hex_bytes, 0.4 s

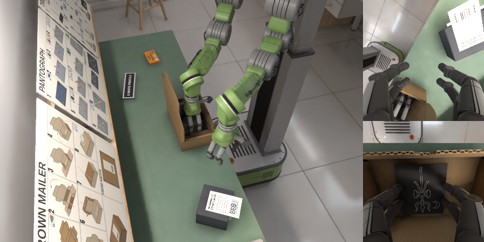R 26 1097 934, 0 100 0, 29 0 -96, 82, tips 19 -51 147, 18 47 147, -18 47 147, -18 -53 147. L 136 966 681, 0 100 0, -68 0 -73, 59, tips 18 37 146, 18 -37 146, -18 -37 147, -18 37 147. Base. Camera 1919, -1 76 65, 100 1 0

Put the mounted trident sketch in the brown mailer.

7FE80A80C8008008005108006C88138009E38538009E18538005F084580080080080080080087B800800800800800800800800800800800800800800800
